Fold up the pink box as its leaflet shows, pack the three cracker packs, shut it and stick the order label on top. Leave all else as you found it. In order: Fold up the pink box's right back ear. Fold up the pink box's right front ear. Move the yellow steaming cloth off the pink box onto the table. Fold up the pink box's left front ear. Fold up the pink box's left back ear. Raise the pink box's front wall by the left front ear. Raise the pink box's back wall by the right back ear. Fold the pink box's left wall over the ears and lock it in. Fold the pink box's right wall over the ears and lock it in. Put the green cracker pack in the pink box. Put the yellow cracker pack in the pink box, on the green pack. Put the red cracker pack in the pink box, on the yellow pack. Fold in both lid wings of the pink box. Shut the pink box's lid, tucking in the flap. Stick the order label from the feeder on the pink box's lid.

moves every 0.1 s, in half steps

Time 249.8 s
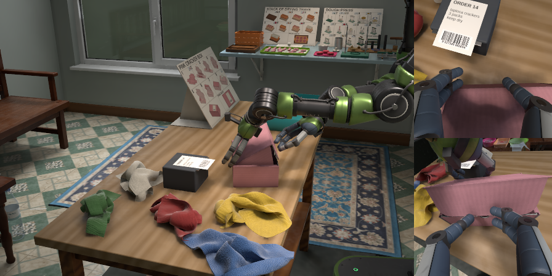C522 R561648598419557493495506600029t500476646i512521646m488523647e674609657 L519653590450586503514505599070t500544645i512457647m488457646e618601552

R484514505i500507502 L517550501498500519500
R482514507i500508502 L516546502499500527500
R481514505 L514542501498500532500
R481514505 L510538503497502533500
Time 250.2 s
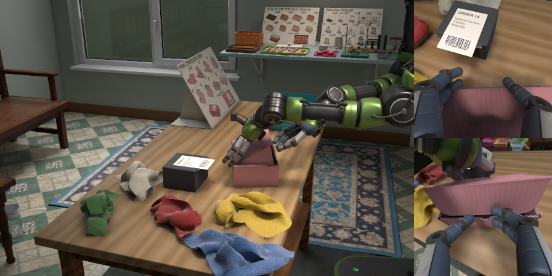C522 R560648598419558492495506600029t500476646i512521646m488523647e673609657 L519653590439579503513506599070t500544646i512457647m488457646e625604550

R481514505i500508502 L510536503498502536500
R484514505 L508532503498502539500
R486516505i500508502 L508528503500502540500
R492520504 L508526503500502540500
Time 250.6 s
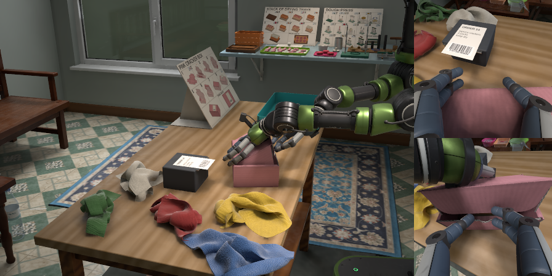C522 R558649598419558492495506600030t500476646i512523647m488523647e672609656 L519652590422563504512508599070t500544646i512457647m488458647e633606549

R496524505 L506524502500502540500t500502500
R504526505i500506501 L505522504500502540500
R516520512i500504501 L508518503498500542500
R535504530i500502500m500502501 L510512503500500543500m500501501
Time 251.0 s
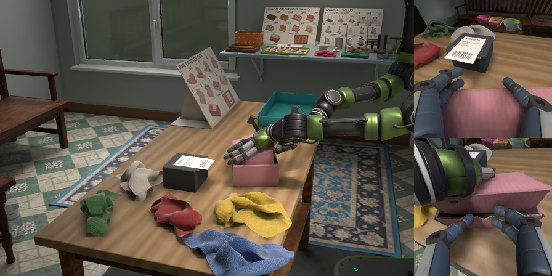C522 R560651599419558493495506600031t500476646i512527648m488522646e673609656 L520652590412546505510510599069t500544646i512457647m488458647e638607548

R547484551i500501500 L503506502499500537500
R555470573m500501500 L488496503499500522500t500501500m500500501
R550470576500498500500i500497500 L497478500498500509500t500501500m500499500
R538478562i500496499 L534470498500500497500t500499500m500498499
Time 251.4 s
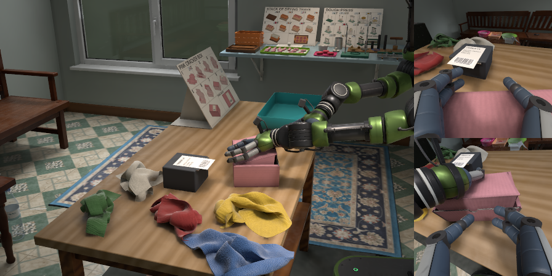C522 R567646607419558492495506600032t500476646i512527648m488523647e683607660 L520649590406534504509511599070t500545646i512457647m488459648e641608547

R521490541500500500500i500496499 L579472495498500486500
Ri500497499 L616480496498500476500
R504506511 L619494496499500469500
L602512495498500463500
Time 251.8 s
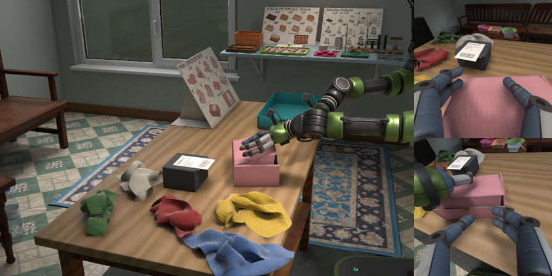C522 R570644612419558492494506600030t500476646i512523647m488523647e688606660 L534645589410543505510510599070t500545646i512457647m488457647e654609543

L571530496498498463500
L538542499497498465500
L517546501498500473500
L506540502
